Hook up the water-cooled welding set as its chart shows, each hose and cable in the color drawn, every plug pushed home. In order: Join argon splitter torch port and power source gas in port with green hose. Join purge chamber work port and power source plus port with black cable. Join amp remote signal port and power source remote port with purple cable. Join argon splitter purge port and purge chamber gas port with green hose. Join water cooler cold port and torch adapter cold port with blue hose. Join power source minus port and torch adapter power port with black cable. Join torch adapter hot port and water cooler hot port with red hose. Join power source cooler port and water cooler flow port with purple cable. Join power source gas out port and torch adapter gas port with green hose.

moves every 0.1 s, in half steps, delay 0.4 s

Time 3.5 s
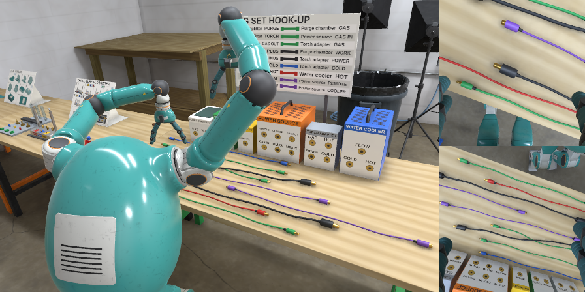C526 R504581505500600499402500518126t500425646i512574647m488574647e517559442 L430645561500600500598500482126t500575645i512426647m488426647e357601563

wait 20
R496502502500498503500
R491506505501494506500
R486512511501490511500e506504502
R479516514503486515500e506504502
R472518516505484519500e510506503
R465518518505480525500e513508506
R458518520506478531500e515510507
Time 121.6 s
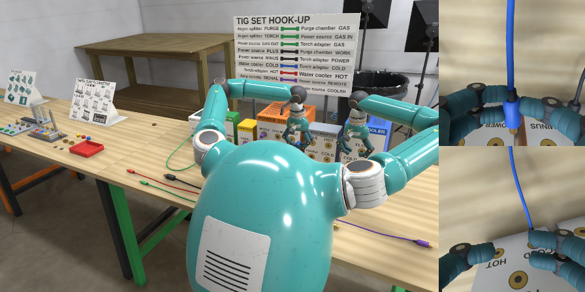C526 R619655519510599510432499573031t500475630i512523630m488524630e653602449 L569654539507599510416500554008t500514628i512490630m488488630e494591553

R525488422499532502500 L542576506
R520490437499524502500 L528570523
R512494463497514500500 L524544537e513524497
L524518540
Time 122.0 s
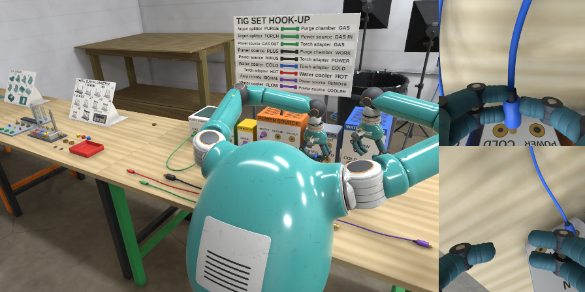C526 R625648500512599507455499589031t500475630i512523630m488524630e657598433 L586667533507599511419500558008t500514628i512490630m488488630e512597550

L514502527
R500502503500500500500 L504502508
hold
hold
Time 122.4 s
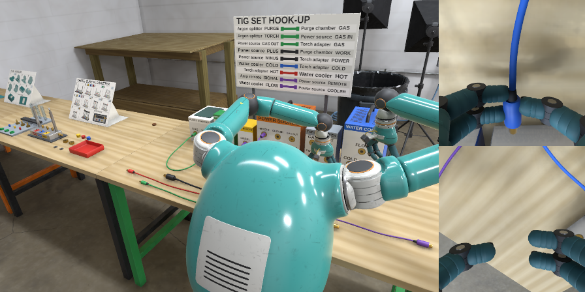C526 R629646487512599504472500596031t500475630i512523630m488524630e658596419 L593681537507599511419500559008t500514628i512490630m488488630e518606549

L510498510
L516496521501500498500
L515498523
L512498520
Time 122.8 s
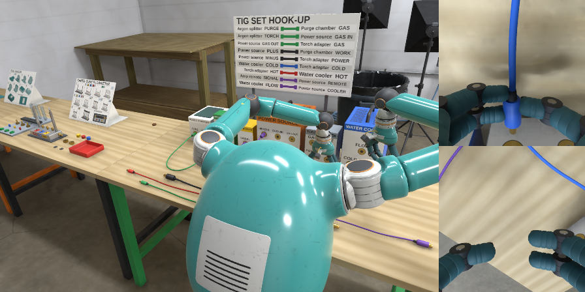C526 R629646487512599504472500596031t500475630i512523630m488524630e658596419 L595681540508599511419500559008t500514628i512490630m488488630e519607548

L510500519
L510500516
L509500515
L509500515
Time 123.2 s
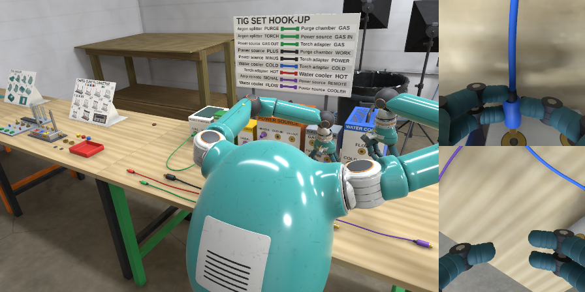C526 R629646487512599504472500596031t500475630i512523630m488524630e658596420 L597681544508599512419500559008t500514628i512490630m488488630e520608548

L510500516
L513498519
L514498521
L514500521
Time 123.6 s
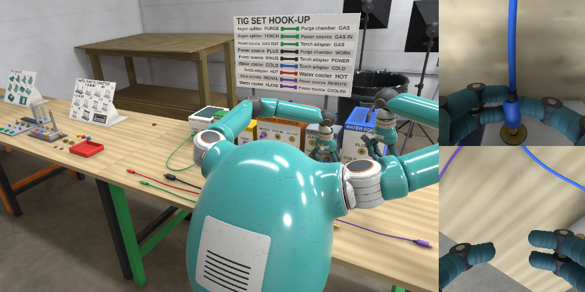C526 R629646487512599504472500596031t500475630i512523630m488524630e658596420 L600681547508599511419500559008t500514628i512490630m488488630e522609547

L512498520
hold
L503498505501500498500
L498498499
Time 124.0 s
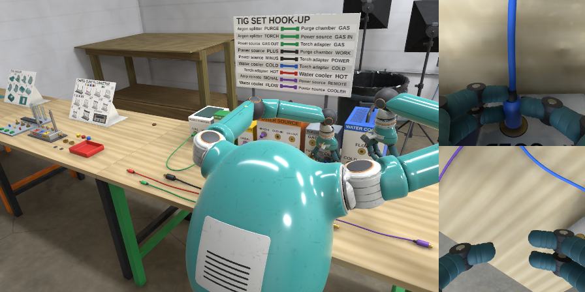C526 R629646487513599504472500596031t500475630i512523630m488524630e658596419 L601681550508599511419500559008t500514628i512490630m488488630e524610546

L498498499
L500498497
hold
hold
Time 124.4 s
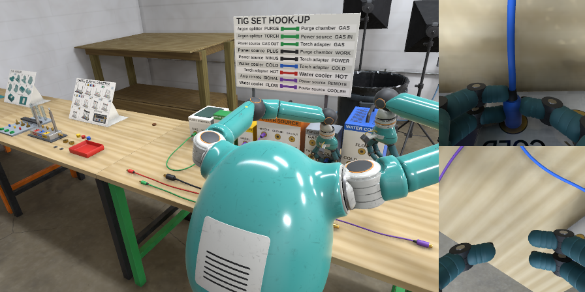C526 R629646486513599504472500596031t500475630i512523630m488524630e658596419 L602681551508599512419500559008t500514628i512490630m488488630e524610546

Lm500515492
Lt500489493i500507495m500509494
Lt500501500i500495499m500498498
Lt500509501i500487501m500490500
Lt500511502i500486501m500489500
Lt500511501m500490500
Lt500505500i500495500m500495500
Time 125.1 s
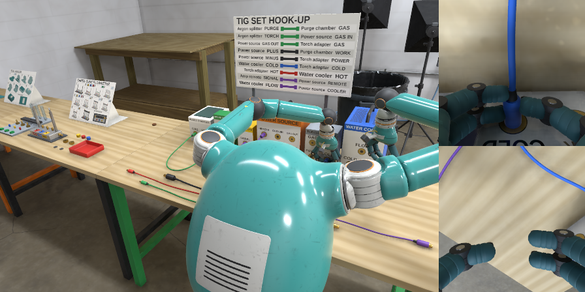C526 R629646487512599504472500596031t500475630i512523630m488524630e658596420 L602681551508599512419500559008t500514629i512490630m488488631e523610546

Lt500501499i500499500
Lt500499500
hold
L498496499t500499500
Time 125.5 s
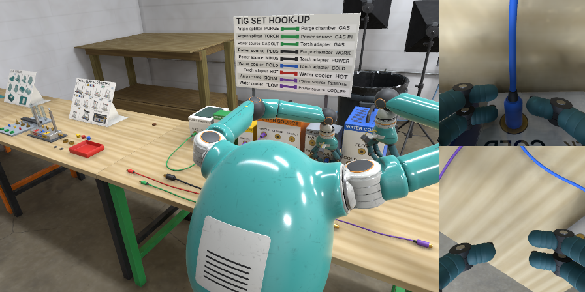C526 R629646487512599504472500596031t500475630i512523630m488524630e658596419 L602681550509599512419500559030t500524630i512477631m488478630e523610546

L495474493
R497500500500502500500 L491448485e489464501
R484500507500514500500 L486422479500494500500e486446499
R469500516500528500500 L483408476500486500500e485440496
R461500523500534500500 L482400475499482502500
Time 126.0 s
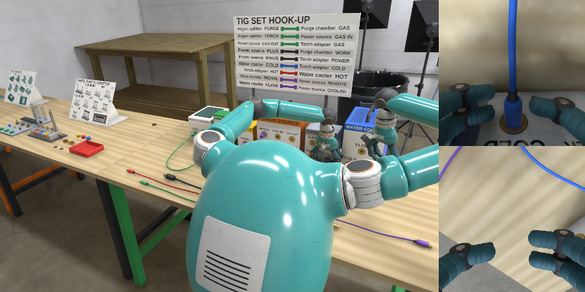C526 R629646487512599504472500596031t500475630i512523630m488524630e658596420 L601680550508599512419500559032t500525630i512476631m488476630e523610546

R458500523499536502500 L474404479499480502500
R458500523499536502500 L452422492500474500500
R458500523500538500500e488486547 L428450509500468500500
R458500523502538501500e484490549 L410474522499466502500
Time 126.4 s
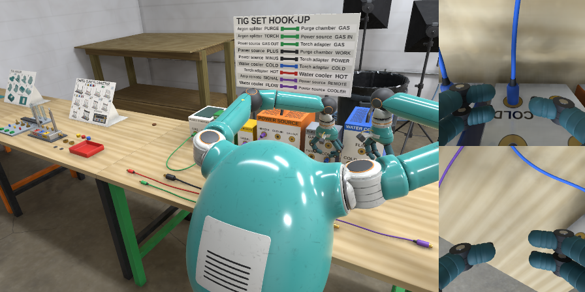C526 R626646488513599502483500598031t500475630i512523630m488524630e658596424 L599665546509599512416500555032t500525629i512476631m488476630e520600546

R458498523502536501500e483490546 L399490532499466502500
R461500523500536500500e482494547 L397500535497466500500
R460500524500536500500 L397500535497466500500e404492517
R460502521499536502500 L394502535499466502500e404492510
